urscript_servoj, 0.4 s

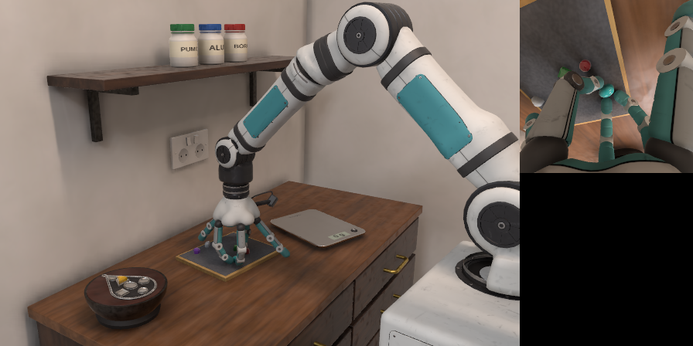R joints 0 38 95 0 47 -108, 630 -3 27, 0 0 -100, -30 95 0, 24, tips 0 -20 147, 107 -35 134, 12 16 147, -11 16 147, -112 -36 129. Torso joints 623. Base. Camera -101 784 540, 62 -74 -28, -77 -64 -1
servoj([0.0066, 0.6550, 1.6662, -0.0019, 0.8183, -1.8847])
rq_move(216)
set_thumb([0.000, -0.020, 0.147])
set_index([0.107, -0.035, 0.134])
set_middle([0.012, 0.016, 0.147])
set_ring([-0.011, 0.016, 0.147])
set_little([-0.112, -0.036, 0.129])
set_torso([0.623])
set_base([0.000, 0.000, 0.0000])

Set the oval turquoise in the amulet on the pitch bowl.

servoj([0.0066, 0.6573, 1.6662, -0.0030, 0.8172, -1.8836])
rq_move(253)
set_thumb([0.000, -0.014, 0.147])
set_index([0.112, -0.037, 0.129])
set_middle([0.008, 0.011, 0.147])
set_ring([-0.007, 0.010, 0.147])
